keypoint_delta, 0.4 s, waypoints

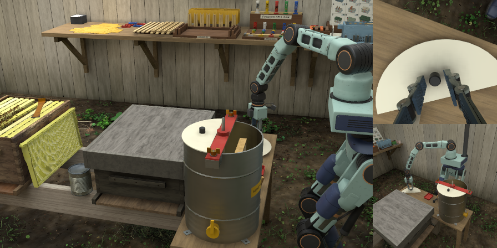R 342 959 1996, -1 100 -1, 33 -1 -94, 38. Base. Camera 1000, -1 40 92, 100 2 0

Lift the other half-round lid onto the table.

R493431488 B500500500
